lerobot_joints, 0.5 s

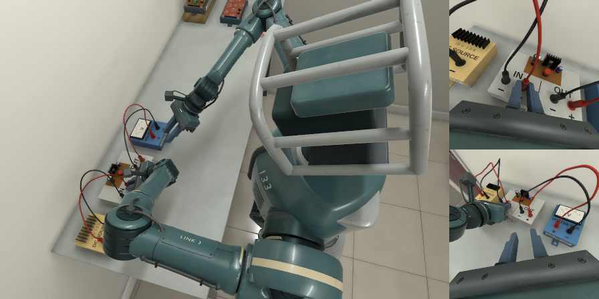R joints 106 61 -124 127 -134 30 -128, 470 -148 166, 57 48 -67, 64 -77 1, 26. L joints 96 0 -133 87 -138 65 -55, 574 25 62, 76 13 -64, 17 -99 0, 12. Torso joints 450. Base. Camera 120 282 909, 17 -48 -86, -97 -25 -5
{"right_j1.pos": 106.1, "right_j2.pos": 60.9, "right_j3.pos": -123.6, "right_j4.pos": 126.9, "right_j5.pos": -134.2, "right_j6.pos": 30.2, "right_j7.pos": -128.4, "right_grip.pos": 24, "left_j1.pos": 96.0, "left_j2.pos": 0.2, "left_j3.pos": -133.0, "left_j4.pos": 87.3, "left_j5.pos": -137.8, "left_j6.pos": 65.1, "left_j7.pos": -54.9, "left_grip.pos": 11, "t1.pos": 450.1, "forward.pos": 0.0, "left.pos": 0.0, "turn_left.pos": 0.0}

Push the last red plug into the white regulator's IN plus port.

{"right_j1.pos": 106.1, "right_j2.pos": 61.0, "right_j3.pos": -123.6, "right_j4.pos": 126.9, "right_j5.pos": -134.3, "right_j6.pos": 30.2, "right_j7.pos": -128.4, "right_grip.pos": 24, "left_j1.pos": 96.0, "left_j2.pos": 0.0, "left_j3.pos": -133.0, "left_j4.pos": 87.1, "left_j5.pos": -138.0, "left_j6.pos": 65.4, "left_j7.pos": -55.0, "left_grip.pos": 24, "t1.pos": 450.4, "forward.pos": -0.1, "left.pos": -0.2, "turn_left.pos": 0.0}
